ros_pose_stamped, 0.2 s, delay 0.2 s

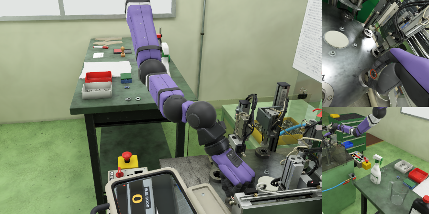R 491 489 135, 6 1 -100, 35 94 4, 24, tips 15 28 121, 24 67 122, 7 67 124, -8 29 64, -17 31 56. Base. Camera 1053 467 668, -84 -28 -46, -32 95 1
pose: {position: {x: 0.4912, y: 0.4891, z: 0.1354}, orientation: {x: 0.177, y: 0.984, z: 0.012, w: 0.031}}
gripper: {position: 0.0235}
thumb: {thumb_x: 0.0152, thumb_y: 0.0284, thumb_z: 0.1215}
index: {index_x: 0.0238, index_y: 0.0673, index_z: 0.1225}
middle: {middle_x: 0.0067, middle_y: 0.0666, middle_z: 0.1235}
ring: {ring_x: -0.0077, ring_y: 0.0289, ring_z: 0.0638}
little: {little_x: -0.0170, little_y: 0.0306, little_z: 0.0562}
base: {forward: 0.0000, left: 0.0000, turn_left: 0.000}

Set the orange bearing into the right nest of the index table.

pose: {position: {x: 0.4914, y: 0.4886, z: 0.1306}, orientation: {x: 0.177, y: 0.984, z: 0.013, w: 0.031}}
gripper: {position: 0.0086}
thumb: {thumb_x: 0.0162, thumb_y: 0.0384, thumb_z: 0.1190}
index: {index_x: 0.0228, index_y: 0.0605, index_z: 0.1210}
middle: {middle_x: 0.0066, middle_y: 0.0635, middle_z: 0.1227}
ring: {ring_x: -0.0081, ring_y: 0.0283, ring_z: 0.0629}
little: {little_x: -0.0164, little_y: 0.0305, little_z: 0.0577}
base: {forward: 0.0001, left: -0.0002, turn_left: 0.000}
